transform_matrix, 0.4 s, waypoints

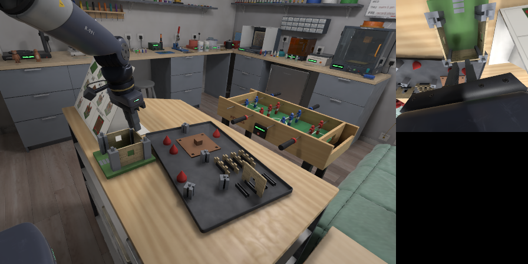R 450 287 117, 18 3 -98, -18 98 0, 17. Base. Camera 238 -267 429, 56 66 -50, 78 -62 6
matrix: -0.968 -0.176 0.180 0.450 -0.173 0.984 0.032 0.287 -0.183 -0.001 -0.983 0.117; gripper: 0.017
base: 0.000 0.000 0.000

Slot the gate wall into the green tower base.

matrix: -0.803 -0.589 0.094 0.522 -0.586 0.808 0.062 0.169 -0.113 -0.005 -0.994 0.119
